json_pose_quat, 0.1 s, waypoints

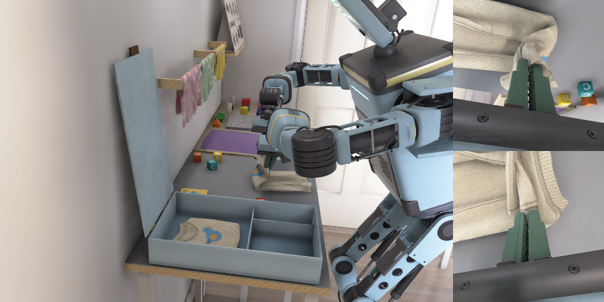R 418 -147 90, 7 43 -90, 99 5 10, 3. L 418 -28 93, 12 -42 -90, 99 5 11, 4. Base. Camera 573 1206 648, -1 -92 -38, -100 0 4
{"right": {"position": [0.418, -0.147, 0.090], "rotation": [0.124, -0.663, -0.715, -0.186], "gripper": 0.003}, "left": {"position": [0.418, -0.028, 0.093], "rotation": [0.195, 0.679, 0.699, -0.110], "gripper": 0.004}, "base": [0.000, 0.000, 0.000]}

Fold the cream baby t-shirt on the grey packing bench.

{"right": {"position": [0.416, -0.147, 0.090], "rotation": [0.130, -0.663, -0.714, -0.182], "gripper": 0.005}, "left": {"position": [0.417, -0.028, 0.091], "rotation": [0.194, 0.679, 0.699, -0.110], "gripper": 0.005}, "base": [0.000, -0.001, 0.001]}
